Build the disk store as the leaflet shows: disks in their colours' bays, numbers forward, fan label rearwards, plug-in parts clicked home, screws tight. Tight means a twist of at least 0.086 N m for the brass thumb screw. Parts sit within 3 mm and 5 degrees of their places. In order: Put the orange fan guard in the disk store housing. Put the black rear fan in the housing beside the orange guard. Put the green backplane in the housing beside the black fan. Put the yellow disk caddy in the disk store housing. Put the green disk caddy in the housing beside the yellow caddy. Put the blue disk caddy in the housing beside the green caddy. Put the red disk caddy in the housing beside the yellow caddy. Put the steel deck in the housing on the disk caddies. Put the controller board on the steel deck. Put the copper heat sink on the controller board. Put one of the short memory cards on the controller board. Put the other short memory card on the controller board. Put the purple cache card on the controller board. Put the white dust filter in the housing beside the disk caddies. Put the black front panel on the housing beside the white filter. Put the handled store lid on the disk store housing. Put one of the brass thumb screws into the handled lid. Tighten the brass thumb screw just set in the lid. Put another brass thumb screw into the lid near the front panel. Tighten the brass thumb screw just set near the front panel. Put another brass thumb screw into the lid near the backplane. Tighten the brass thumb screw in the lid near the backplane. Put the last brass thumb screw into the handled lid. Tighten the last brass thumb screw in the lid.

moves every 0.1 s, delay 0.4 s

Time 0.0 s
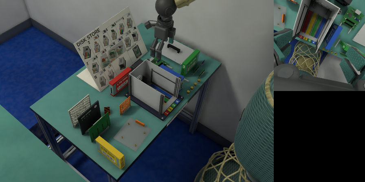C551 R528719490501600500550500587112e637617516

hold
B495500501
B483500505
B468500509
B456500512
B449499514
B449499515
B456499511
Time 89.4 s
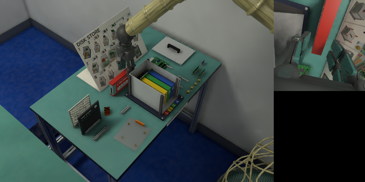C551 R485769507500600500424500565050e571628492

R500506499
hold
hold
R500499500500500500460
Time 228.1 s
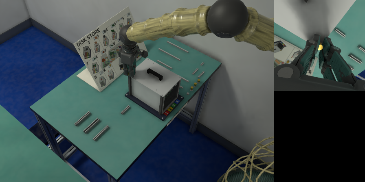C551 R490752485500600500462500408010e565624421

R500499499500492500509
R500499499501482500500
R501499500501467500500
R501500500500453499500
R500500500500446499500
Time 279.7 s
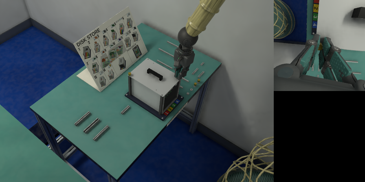C551 R553751483499600500444500583010e603584473

R500499500500553500500
R500499500500554500500
R500499499500554500500
R500499499500553500500
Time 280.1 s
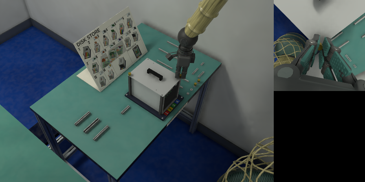C551 R553751483500600500521500598010e598585458

R500499499500550500500
R500499499500537500500e490512465
R500499500500521499500
R500499500500509499500
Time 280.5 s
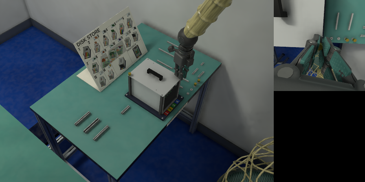C551 R553751483500600500586500551010e594587443

hold
hold
R500499499501492500509
R500499499501483500500
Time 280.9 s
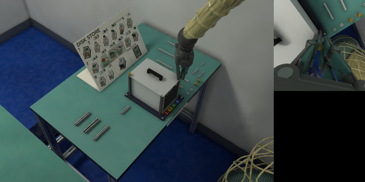C551 R553751483500600500600500497010e589592430

R500499500500467500500
R501500500500453500500
R501500501500447500500
R500499500500446500500
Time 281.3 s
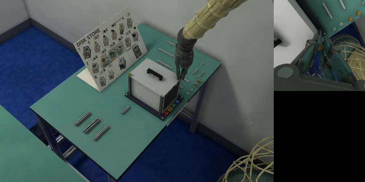C551 R553751483500600500600500499010e589592429

R500499499500446500500
R500500499501447500500
R500500500501447500500
R500500500500446500500
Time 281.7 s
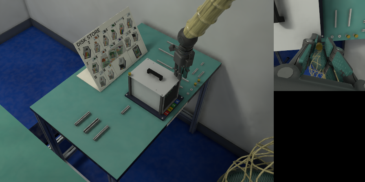C551 R553751483500600500582500558019e594587444

R500500500500446500500
R501500500501447500500
R500499499501447500500e509501526
R500499499500447499500
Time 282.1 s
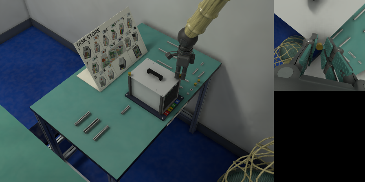C551 R553751482500600501524499597019e598584459

R500500499500447499500
R501500501500447500500
R500500500500446500500
R500500500501446500500e510507533
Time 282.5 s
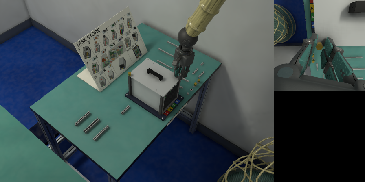C551 R553751483500600500437499578019e603584473

R500500500501447500500
R500500499500450500500
R500500500500463500500
R500499500500480500481
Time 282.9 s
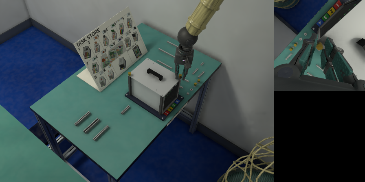C551 R553751483500600500400500507019e607586488

R500499499500499500500
R500499498500515500500
R500499500500532500500
R500499500500547500500
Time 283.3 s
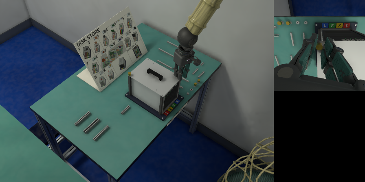C551 R553751483500600500420500440019e612590502

R500499499500553500500
R500499499500554500500
R500499500500554500500e488491458
R500499500500554500500
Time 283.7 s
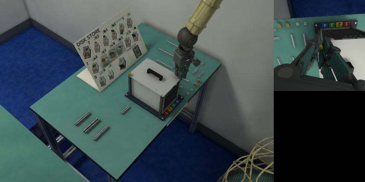C551 R553751483500600500410500456009e611589499

R500499500500554500500
R500499500500554500500
R500499500500554500500
R500499499500553500500
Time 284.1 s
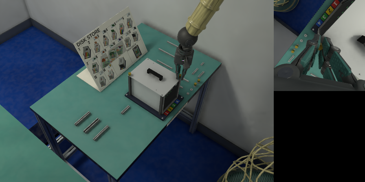C551 R553751483500600500403500525009e606585483

R500499499500553500500
R500499500500551500500
R500499500500539500500
R500500499500487500500
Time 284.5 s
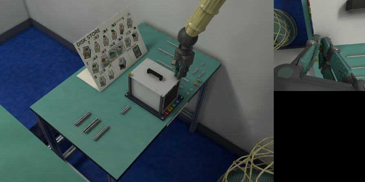C551 R553752483500600500462500592009e601584469

hold
hold
hold
R500500499500499500500
